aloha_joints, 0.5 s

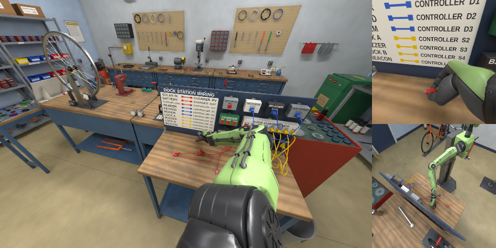R joints -38 76 70 -17 151, 364 -720 65, 57 1 -82, 14 -99 9, 1, tips 16 35 124, 16 57 125, 7 45 63, -10 43 56. Torso joints 809. Base. Head -60 36. Camera 94 -77 701, 41 -70 -58, -86 -50 0
[-0.659, 1.326, 1.220, -0.299, 2.628, 0.01, 0.016, 0.035, 0.124, 0.016, 0.057, 0.125, 0.007, 0.045, 0.063, -0.010, 0.043, 0.056, 0.809, 0.000, 0.000, 0.000, -1.044, 0.620]

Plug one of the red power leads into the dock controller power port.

[-0.810, 1.463, 1.534, -0.942, 2.789, 0.00, 0.021, 0.068, 0.107, 0.023, 0.024, 0.107, 0.007, 0.045, 0.062, -0.010, 0.044, 0.056, 0.809, 0.000, 0.000, 0.000, -1.043, 0.620]
